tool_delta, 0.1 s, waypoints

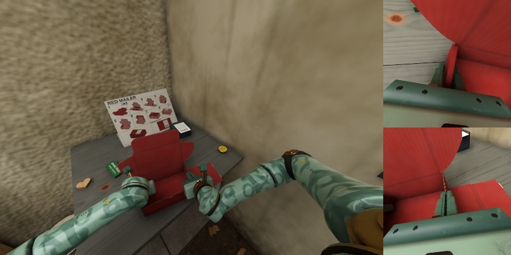R -11 505 367, -37 44 82, 91 2 40, 2. L -214 534 305, -24 83 50, 91 2 41, 20. Base. Head -26 34. Camera 558, 0 55 83, 100 0 0

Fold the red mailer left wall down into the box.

R499500501500500501498 L494499512501501500497 B500500500 E501500
